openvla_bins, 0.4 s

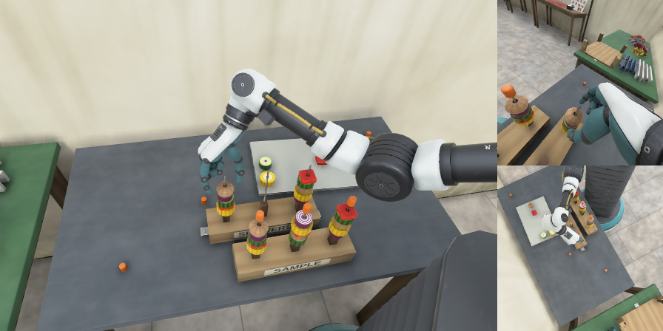R -58 41 740, 12 85 51, -90 31 -31, 39, tips 15 9 124, 15 84 125, 6 44 73, -10 40 65, -22 40 58. Base. Camera 791, 4 -65 -76

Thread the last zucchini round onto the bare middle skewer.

138 91 141 120 154 158 81 128 134 128 128 121 128 128 128 127 128 128 126 128 128 127 128 128 128
